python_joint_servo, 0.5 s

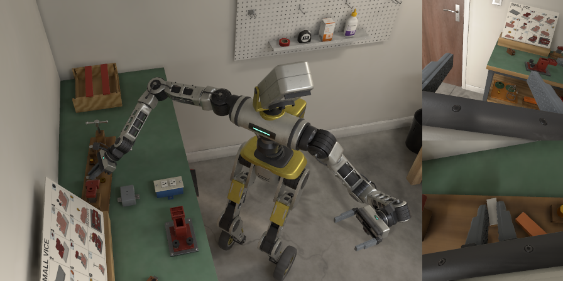R joints 73 82 -99 86 -148 36 80, 496 -608 30, 62 -45 -64, -59 -80 -1, 14. L joints -18 36 67 112 -62 80 -50, 326 445 250, 82 -57 -7, -58 -81 -4, 110. Torso joints 417. Base. Camera 1241 494 1497, -59 -38 -71, -55 84 0
right.servo_j([1.282, 1.433, -1.735, 1.505, -2.578, 0.636, 1.404])
right.gripper.move(0.014)
left.servo_j([-0.318, 0.629, 1.169, 1.951, -1.085, 1.401, -0.878])
left.gripper.move(0.110)
torso.move(0.417)
base.move(0.000, 0.000, 0.000)

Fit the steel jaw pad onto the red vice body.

right.servo_j([1.387, 1.518, -1.627, 1.687, -2.445, 0.840, 1.233])
right.gripper.move(0.000)
